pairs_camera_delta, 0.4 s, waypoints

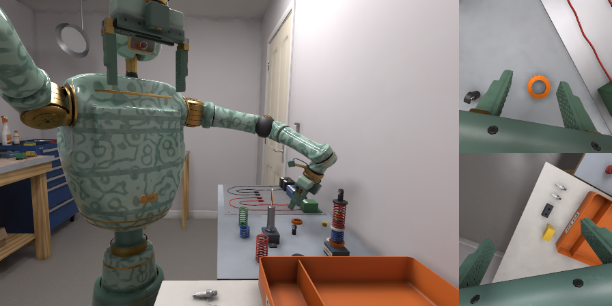R -137 -122 436, -3 99 13, 76 -7 65, 110. L 247 190 950, -36 85 38, 62 -8 78, 57. Base. Camera 1242, 3 -99 -13

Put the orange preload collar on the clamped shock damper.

R: position x=+0 y=+0 z=+0 | L: position x=+7 y=+16 z=+11 rotation rx=+1.5 ry=-0.7 rz=+1.6 | base forward=+0 left=+0 turn_left=+0.0
